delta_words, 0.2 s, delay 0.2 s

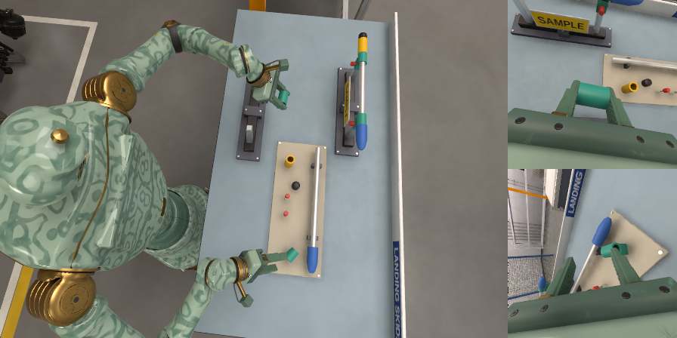R 72 928 -25, 85 52 12, -40 76 -51, 57. L 98 859 478, 61 78 -13, -22 1 -97, 40. Base. Camera 1933, 0 96 28, 100 0 0

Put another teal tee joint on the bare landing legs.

R right 24 down 35 away 26 tipnear 22 cw 6 tipleft 20 L right 0 tipaway 0 close 10 B500500500
